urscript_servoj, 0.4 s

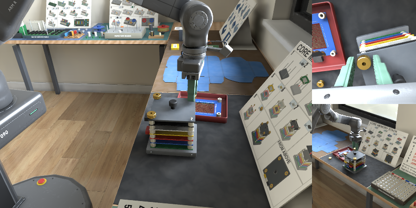R joints -19 59 55 0 66 -160, 698 152 883, 0 0 -100, -1 -100 0, 31. Torso joints 453. Base. Camera 789 -516 1241, -26 83 -50, 96 27 -4
servoj([-0.3332, 1.0284, 0.9582, 0.0004, 1.1579, -2.7954])
rq_move(183)
set_torso([0.453])
set_base([0.000, 0.000, 0.0000])

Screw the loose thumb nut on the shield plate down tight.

servoj([-0.3345, 1.0252, 0.9646, -0.0015, 1.1485, -2.4835])
rq_move(222)
set_base([0.000, 0.000, -0.0001])
